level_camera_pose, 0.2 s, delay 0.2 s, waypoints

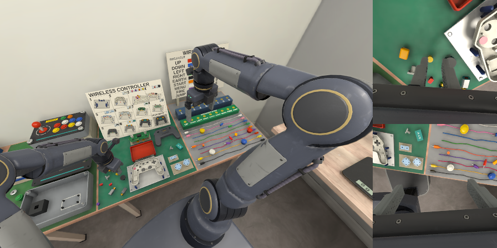R 58 404 421, 0 100 0, 80 0 60, 110. L -349 682 290, 0 100 0, 93 0 -36, 23. Base. Camera 1528, 0 75 66, 100 0 0
R515601355500600500580500560110 L413670322500600500593500464023 B500500500

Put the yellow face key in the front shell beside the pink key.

L411672322500600500594500465023 B501500500
